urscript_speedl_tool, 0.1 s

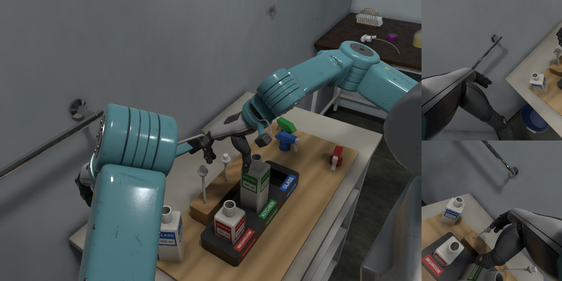R 16 533 598, 1 100 -1, -89 1 46, 70, tips 15 4 124, 21 89 125, 4 89 125. L -151 406 348, 0 100 0, 76 0 -65, 96, tips 15 12 123, 21 -106 124, 4 -106 125. Base. Camera 764, -2 62 79, 100 4 0

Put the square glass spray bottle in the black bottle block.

speedl(in_tool([0.190, 0.133, 0.027, 0.00, 0.01, -0.51]), a=5) # right
rq_move(68) # right
set_thumb([0.000, 0.000, 0.000]) # right
set_index([0.000, 0.000, 0.000]) # right
set_middle([0.000, 0.000, 0.000]) # right
speedl(in_tool([0.000, 0.000, 0.000, 0.00, 0.00, 0.00]), a=5) # left
rq_move(0) # left
set_thumb([0.000, 0.000, 0.000]) # left
set_index([0.000, 0.000, 0.000]) # left
set_middle([0.000, 0.000, 0.000]) # left
set_base([0.000, 0.000, 0.00])
